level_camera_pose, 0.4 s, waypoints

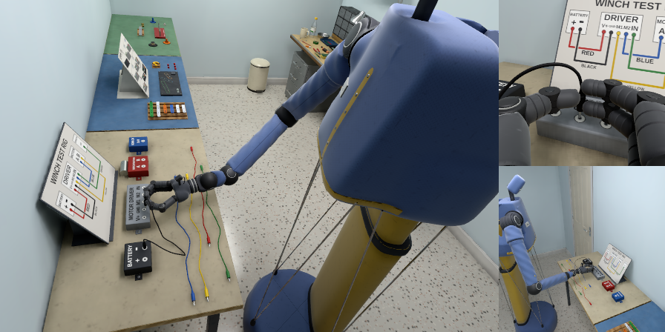R -287 926 832, -89 10 -44, -45 -3 89, 1, tips 0 -14 159, 15 8 161, -15 12 162. Base. Camera 1017, 9 64 76, 99 -13 0
R428732458411510456455497589001t500500500i500500500m500500500 B500500500

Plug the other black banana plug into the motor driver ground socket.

R427734457411513456455497589000t500516490i500487492m500486492 B500500499
